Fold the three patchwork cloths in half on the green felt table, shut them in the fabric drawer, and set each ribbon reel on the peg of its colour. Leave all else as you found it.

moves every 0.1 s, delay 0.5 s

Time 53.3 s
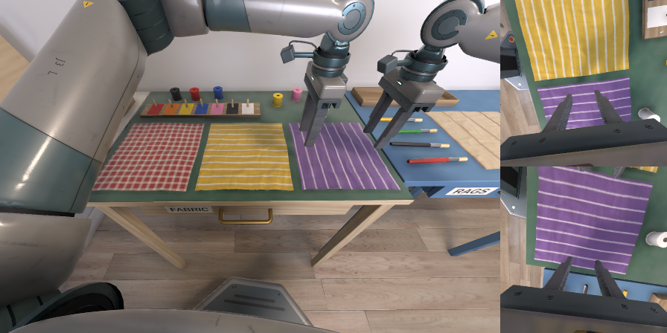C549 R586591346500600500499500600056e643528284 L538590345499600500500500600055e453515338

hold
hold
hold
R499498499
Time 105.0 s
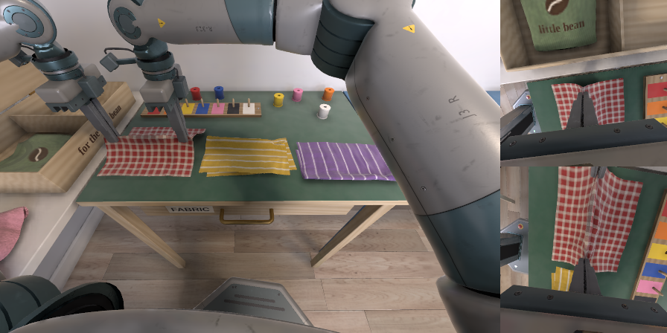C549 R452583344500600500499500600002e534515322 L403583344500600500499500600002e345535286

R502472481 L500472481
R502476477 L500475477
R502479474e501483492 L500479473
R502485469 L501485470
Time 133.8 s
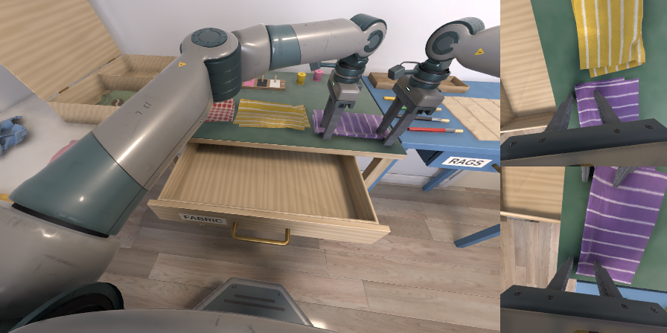C549 R605598360500600500512500599050e644533284 L560598368500600500512499599050e480534336

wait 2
L499500499500500500500
R499500499500500500493 L499500499500500500492
hold
R499500499500500500492 L499500498500500500494
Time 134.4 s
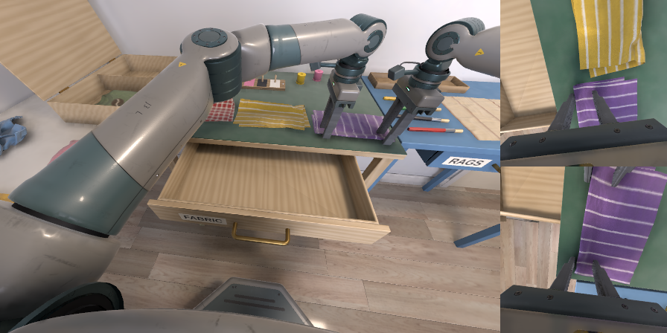C549 R605598360500600500512500599043e644533284 L560598368500600500512500599043e481534336

hold
R499500499499500500493 L499500498500500500492
hold
hold
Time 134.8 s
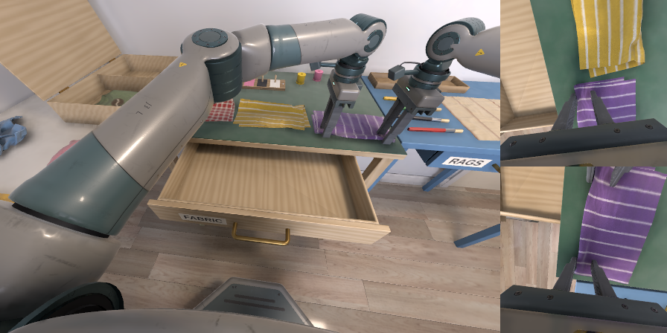C549 R605598360500600501512499599036e644533284 L560598368500600500512500599035e481534336

hold
R499500499500500500493 L499500499499500500493
hold
hold
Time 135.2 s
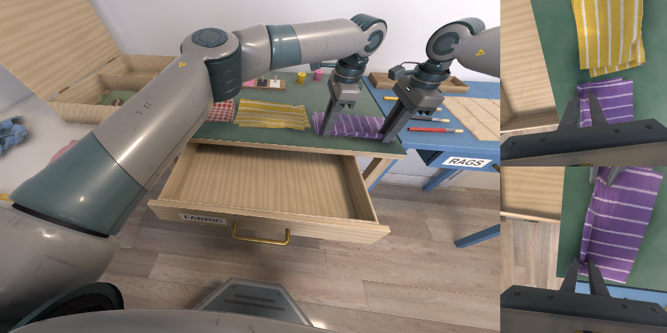C549 R605598360500600500512500599022e644533284 L560598368500600501512499599022e481534336

hold
hold
R499500499500500500492 L499500499500500500492
R499500499500500500492 L499500499500500500492
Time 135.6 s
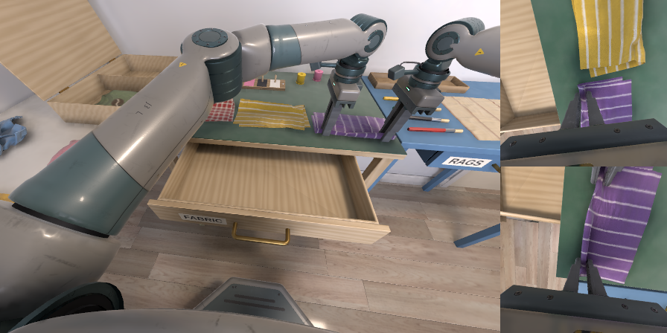C549 R605598360500600500512500599015e644533284 L560598368500600500512500599015e481534336

R500500499500500500495 L499500499500500500495
hold
hold
hold
hold
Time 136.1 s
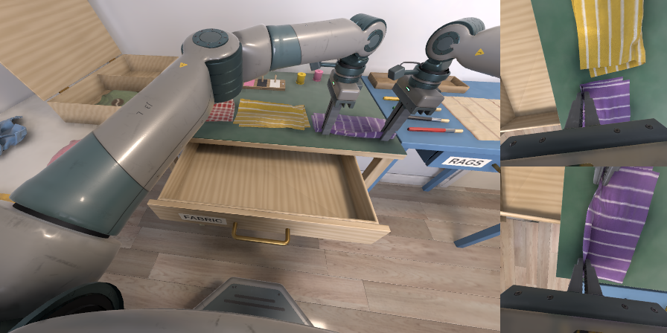C549 R605598360500600500512500599005e644533284 L560598368500600500512500599005e481534336

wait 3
R499496500 L499496500
R499490501 L499490500
R499480502 L498480501
R499470502e494485504 L498470501e504483493
R499463503 L497463501
R498460503 L497460502
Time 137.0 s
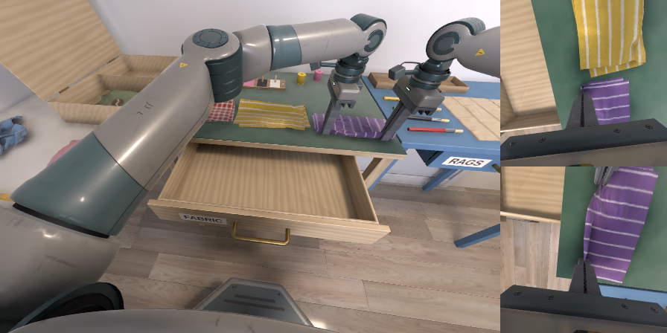C549 R605598360500600500512500599002e644533284 L560598368500600500512500599003e481534336

R498459503 L496460501
R496460502 L495460500
R494460499 L492460497
R490461495 L489461493
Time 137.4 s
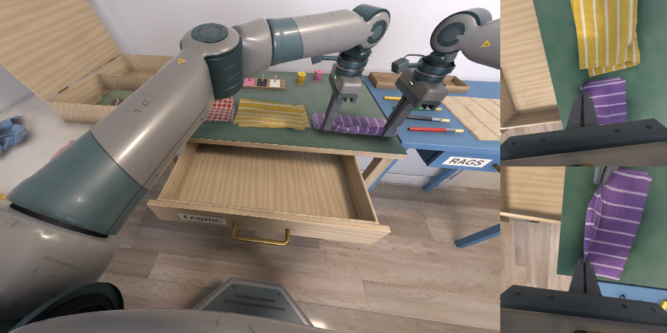C549 R605592361500600500512500599002e643528284 L560592368500600500512500599003e481529334

R487462491 L485463490
R484464488 L483465487e484478498
R480468484 L479470483e478479501
R477474481 L475474480
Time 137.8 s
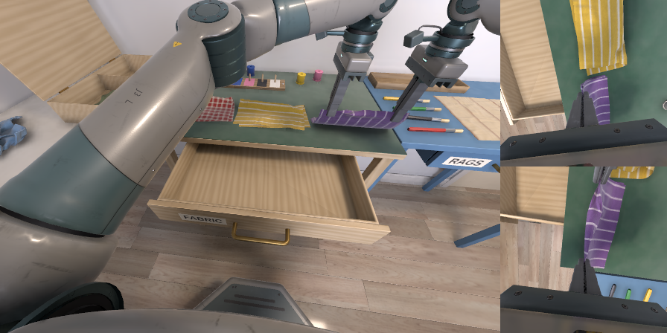C549 R604577362500600500512500599002e640523286 L559577369500600500512500599003e483522332

R473482479 L471483477
R470490477e497490498 L469489476
R468496476 L468497476
R467500475 L467500476
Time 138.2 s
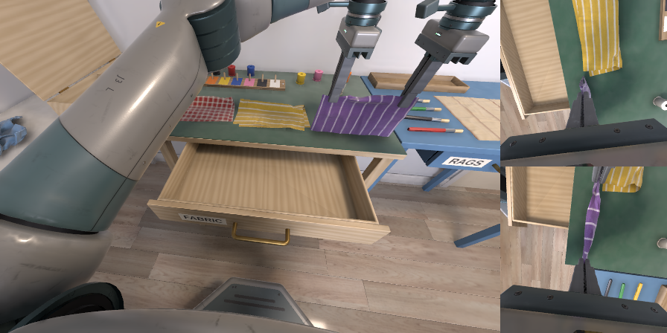C549 R601566359500600501512499599002e638517285 L555566366500600500512500599003e477515331

R468502475 L467503475
R468503476 L467503474
R467504476 L467504474
R467504476 L467503475
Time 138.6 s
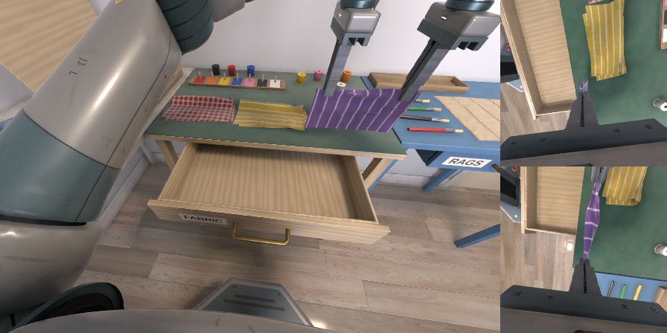C549 R592560353500600501512499599002e638514284 L546561359501600500512500599003e464511334

R468504475 L467503476e467498502
R470503477 L470503477
R476502481 L475502481
R483501487 L482501486
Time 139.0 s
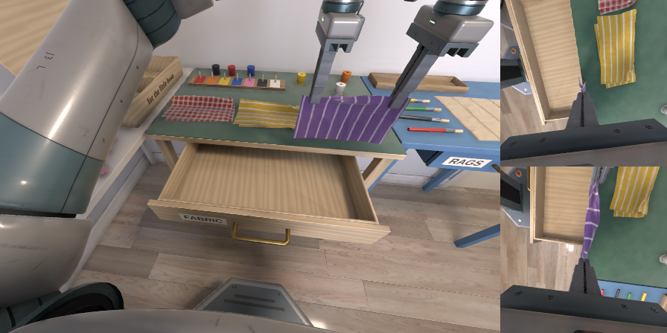C549 R580561344500600501512499599002e637512284 L534562349501600500512500599003e451510337

R490501493 L490500492
hold
hold
hold
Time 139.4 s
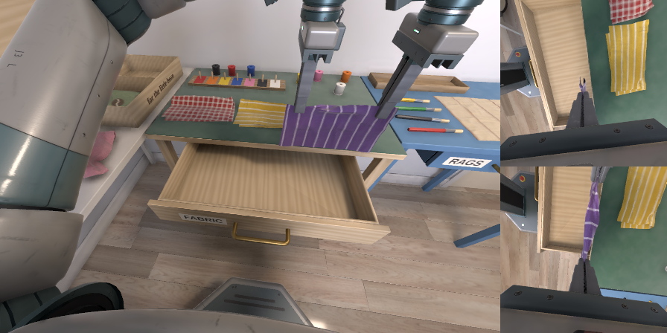C549 R571563337500600501512499599002e636511285 L525563343501600500512500599003e440510337

R499499499
hold
hold
hold
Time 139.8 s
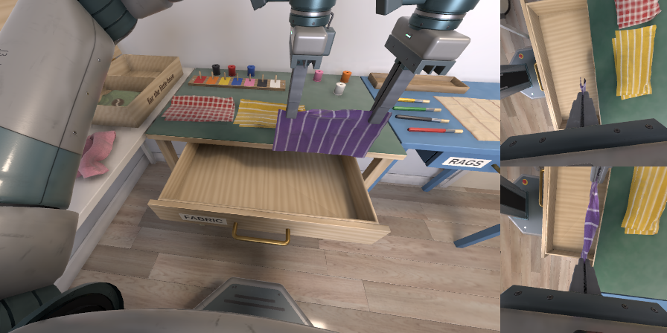C549 R568563335500600500512500599002e635511285 L522563340500600500512500599003e438510337

R499502500 L499502501
R499506502 L499506502
R499513504e499504504 L498513504
R499518506 L498518506
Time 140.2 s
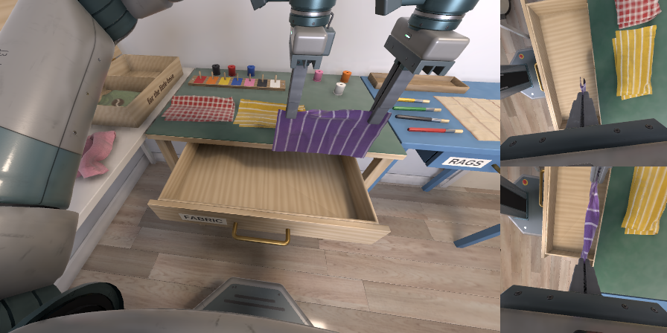C549 R568563335500600500512500599002e635511285 L522563340500600500512500599003e438510337

R499522507 L498522507
R499523508 L498524508
R500524508 L498525508
R500525508 L499526508
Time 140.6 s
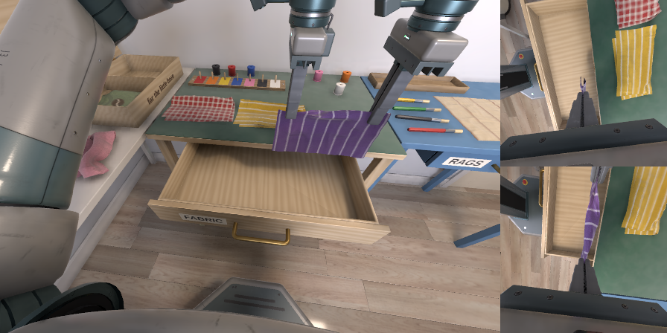C549 R568565335500600500512500599002e635511286 L522565341500600500512500599003e438511338

R499526506 L499526506
R499526504 L498526505
R499526501 L498527502e498514504
R499527499e501512504 L498527499
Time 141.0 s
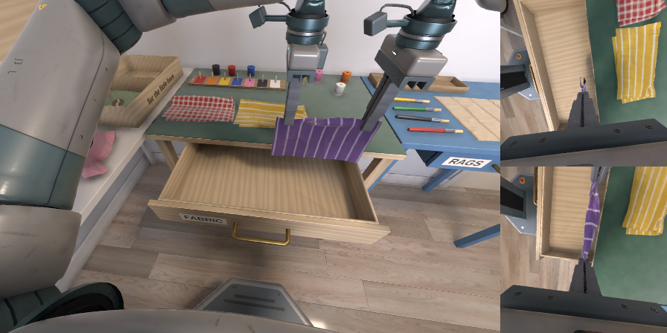C549 R568572338500600500512500599002e636515288 L522572343500600499512501599003e437516340

R499526495 L498526495
R498526492 L497525492
R498524488 L497524489
R498522486 L497523486
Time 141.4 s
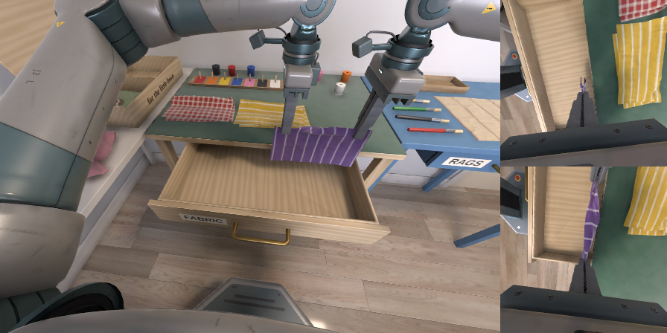C549 R568582340500600500512500599002e636519290 L522582346500600499512500599003e437522341

R498520483 L497521483
R498519481 L497519481
R497519479 L496519479
R497518479 L496518478
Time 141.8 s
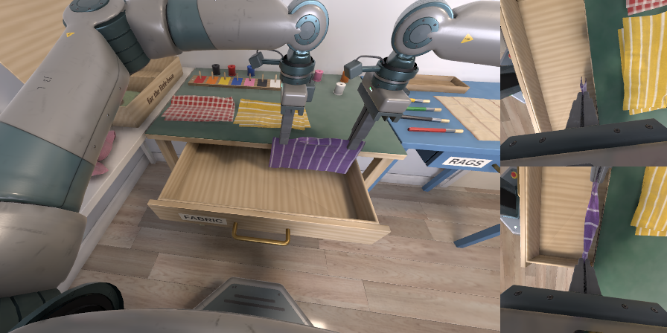C549 R568590339500600500512500599002e637523290 L521590344500600500512500599003e436526342

R497518478 L496518478
R497517479e504506497 L496517479
R497517479 L496518478
R497517479 L496518479
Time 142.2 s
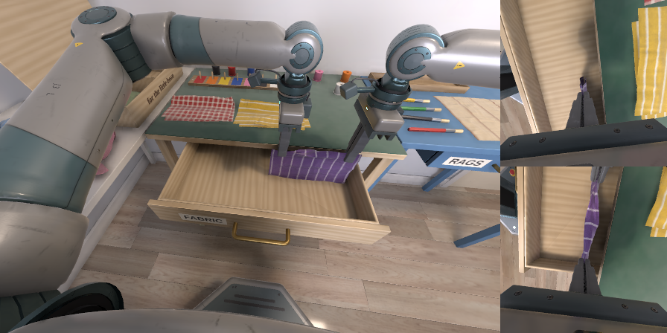C549 R567598333500600501512499599002e640527289 L521599338500600500512500599003e436529343

R497518478 L496518478
R497518478 L496518479
R497517478 L497518478e506507501
R497517478 L497518478
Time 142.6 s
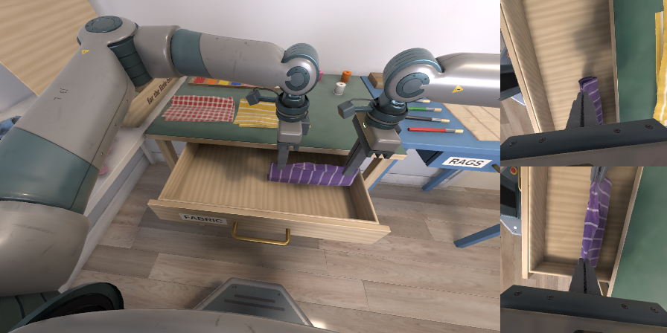C549 R566604327500600501512499599002e641529287 L520604332500600500512500599003e436533344

R497516478 L496517478
R497517478 L496516478
R497516479 L496516478
R497514480 L496515480
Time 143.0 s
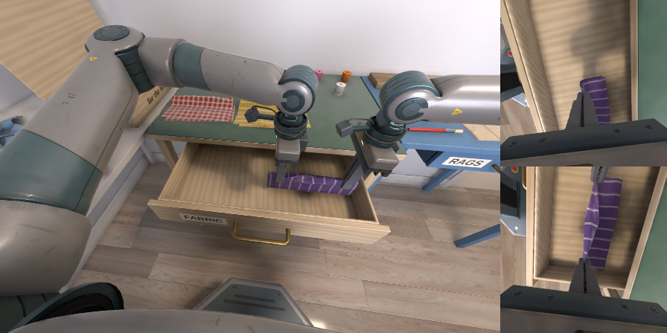C549 R565611319500600501512499599002e643532286 L519610325500600500512500599003e437536345

R498511483e500504500 L497512483
R498507487e500501500 L498508488
R499504493e498500501 L498504493
Re499502501
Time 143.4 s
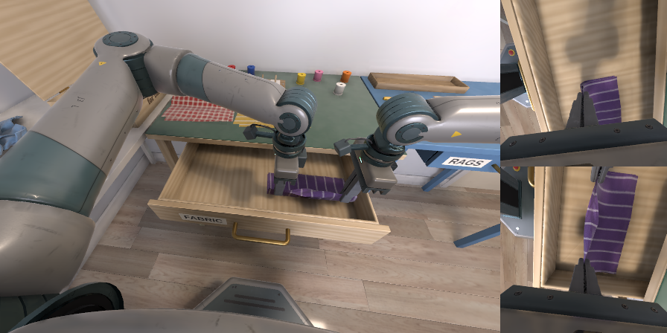C549 R564617312500600500512500599002e644536286 L518617317500600500512500599003e439538345

hold
L499499499
hold
hold
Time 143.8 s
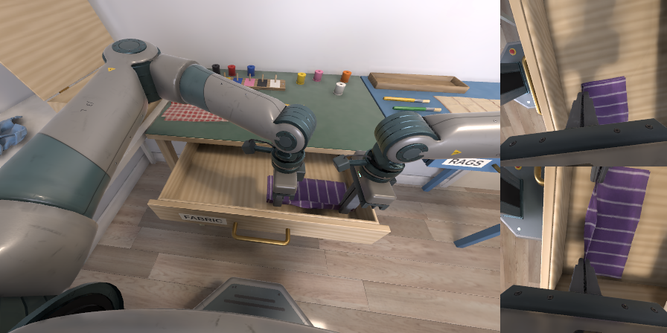C549 R564620307500600500512500599002e644537286 L518621313500600500512500599003e440541345

R499499499500500500514 L499499499501500500513
hold
R499498499
L499499500500500500500
R499498499500500499512 L499498499500500500512
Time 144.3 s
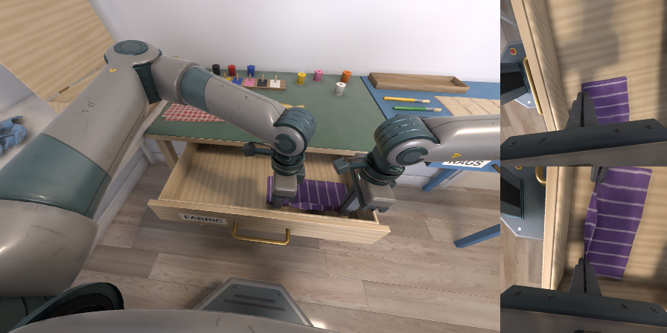C549 R564621307500600500512500599002e644537286 L517621312500600500512500599003e440541345

R499498497 L499498498
R499495497 L499494496
R499490497 L499490496
R499479498 L499479498
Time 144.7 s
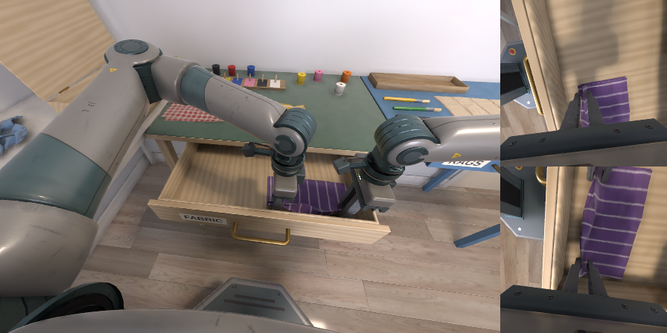C549 R564621307500600500512500599016e644537286 L517621312500600500512500599016e440540345

R498467499 L498467499
R497457501500500500503 L497457501500500500504
R496452504e498472494 L496451504
R495451508500500500504e495471496 L496450509500500500503
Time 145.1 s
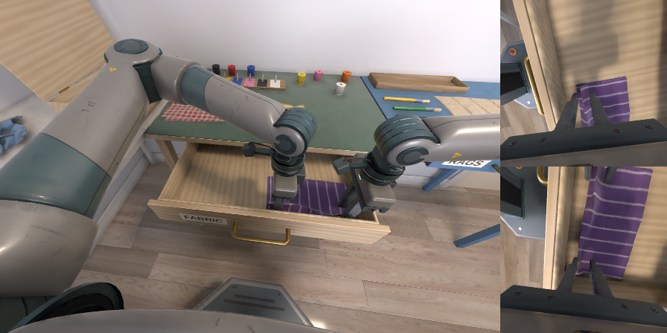C549 R564620306500600500512500599028e644536286 L517620312500600500512500599028e441539345

R494452514e492472500 L494452515
R494461515e492479502 L494462516
R495476511 L495477511
hold
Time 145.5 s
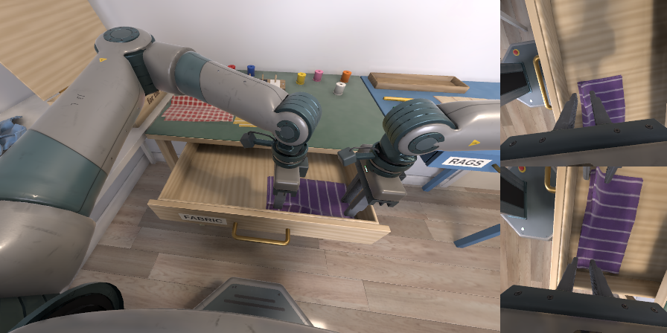C549 R563607307500600500512500599031e644529284 L517607312500600500512500599032e439531344

hold
hold
hold
hold
